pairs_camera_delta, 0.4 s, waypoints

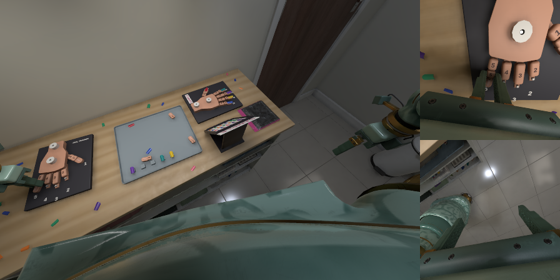R 476 26 464, 0 49 87, 98 -18 10, 110. L -626 156 499, -1 50 87, 99 -10 7, 16. Base. Camera 549, 0 -49 -87

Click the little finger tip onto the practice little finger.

R: position x=+0 y=+0 z=+0 | L: position x=+0 y=+6 z=+9 rotation rx=+0.0 ry=+0.1 rz=+0.0 grip=-16 | base forward=+0 left=+0 turn_left=+0.0
